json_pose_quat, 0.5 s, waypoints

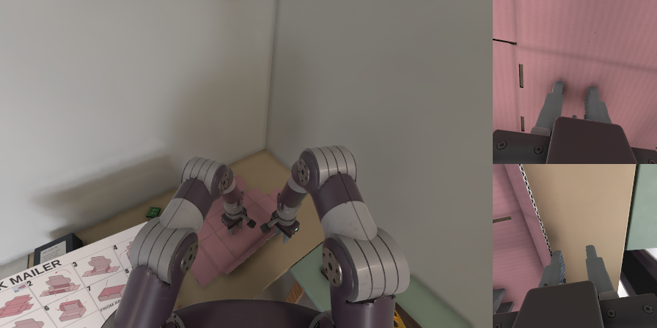R 402 -138 68, -3 -2 -100, -75 -66 4, 30. L 463 51 15, 0 0 -100, 65 -76 0, 30. Base. Camera 22 0 820, 72 0 -69, 1 -100 0
{"right": {"position": [0.402, -0.138, 0.068], "rotation": [0.017, 0.910, -0.413, -0.010], "gripper": 0.030}, "left": {"position": [0.463, 0.051, 0.015], "rotation": [0.001, -0.938, -0.346, 0.000], "gripper": 0.030}, "base": [0.000, 0.000, 0.000]}

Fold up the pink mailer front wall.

{"right": {"position": [0.459, -0.118, 0.066], "rotation": [-0.032, 0.908, -0.411, -0.071]}, "left": {"position": [0.461, 0.050, 0.006], "rotation": [0.001, -0.939, -0.343, 0.003]}}
